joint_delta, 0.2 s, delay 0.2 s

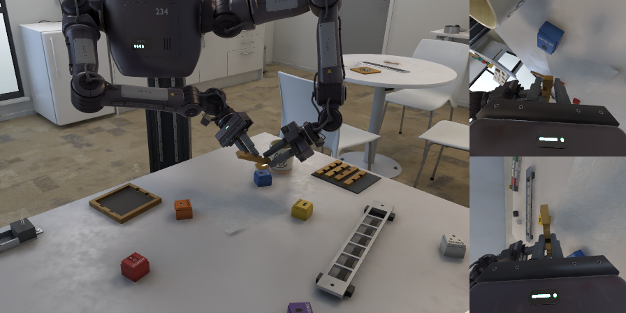R joints 54 -10 -107 91 3 -66 -29, 331 307 131, 60 56 -58, -20 -59 -78, 11. L joints -32 109 -27 100 -6 57 63, 311 361 109, 0 -80 -60, 83 34 -45, 27. Torso joints 734. Base. Camera 1435 242 640, -91 1 -42, 1 100 1

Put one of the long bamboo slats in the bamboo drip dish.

R500500500500500500500489 L509503490495501509500500 B500500500
